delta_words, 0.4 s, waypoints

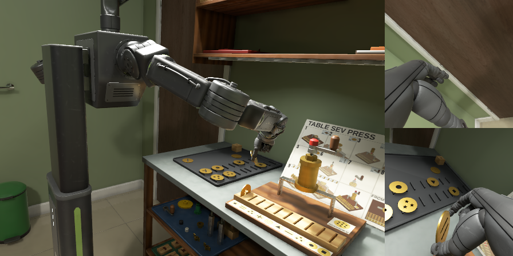R 253 321 912, -22 97 12, 38 -3 92, 33, tips 12 7 104, 13 68 105, 5 38 53, -9 36 47, -18 35 43. L -462 63 1565, 16 94 30, -44 34 -83, 81, tips 13 10 103, 18 -89 104, 3 -90 105, -11 -90 102, -24 -88 86. Base. Camera 1304, 1 24 97, 100 -6 0

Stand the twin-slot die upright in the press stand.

R left 18 down 34 near 109 tipaway 13 cw 20 tipleft 22 close 15t500512499i501488498m500500500r500500500l500500500 L right 0 B500500500
